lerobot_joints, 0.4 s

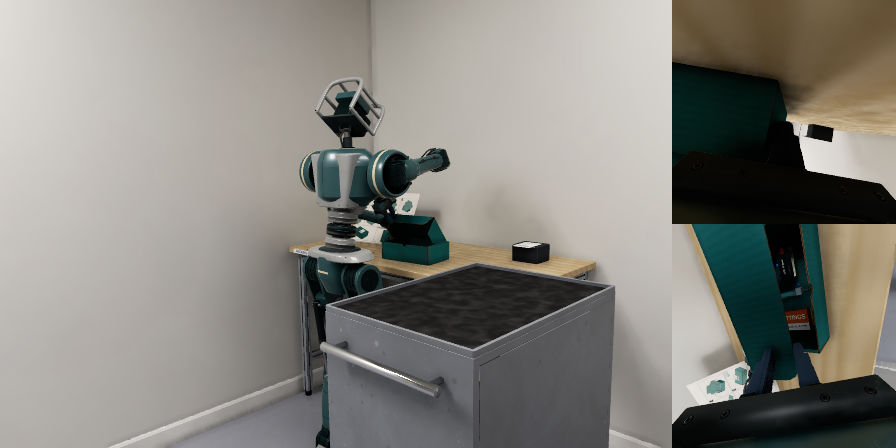R joints 98 -4 -106 114 -122 87 28, 360 85 193, 57 5 -82, -81 -8 -57, 27. L joints 50 29 -62 49 -54 71 -101, 534 124 50, -5 -89 -46, 100 -6 0, 0. Torso joints 496. Base. Camera -1395 -1621 533, 63 76 -14, 76 -64 -3
{"right_j1.pos": 97.9, "right_j2.pos": -4.4, "right_j3.pos": -106.1, "right_j4.pos": 114.5, "right_j5.pos": -121.6, "right_j6.pos": 87.3, "right_j7.pos": 28.3, "right_grip.pos": 24, "left_j1.pos": 49.7, "left_j2.pos": 29.5, "left_j3.pos": -61.8, "left_j4.pos": 48.7, "left_j5.pos": -53.8, "left_j6.pos": 71.3, "left_j7.pos": -101.3, "left_grip.pos": 0, "t1.pos": 496.1, "forward.pos": 0.0, "left.pos": 0.0, "turn_left.pos": 0.0}

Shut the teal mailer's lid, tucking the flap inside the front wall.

{"right_j1.pos": 97.9, "right_j2.pos": -9.0, "right_j3.pos": -114.0, "right_j4.pos": 115.5, "right_j5.pos": -135.2, "right_j6.pos": 91.9, "right_j7.pos": 37.7, "right_grip.pos": 23, "left_j1.pos": 49.7, "left_j2.pos": 29.5, "left_j3.pos": -61.9, "left_j4.pos": 48.9, "left_j5.pos": -53.8, "left_j6.pos": 71.4, "left_j7.pos": -101.4, "left_grip.pos": 0, "t1.pos": 496.0, "forward.pos": 0.1, "left.pos": -0.2, "turn_left.pos": 0.0}
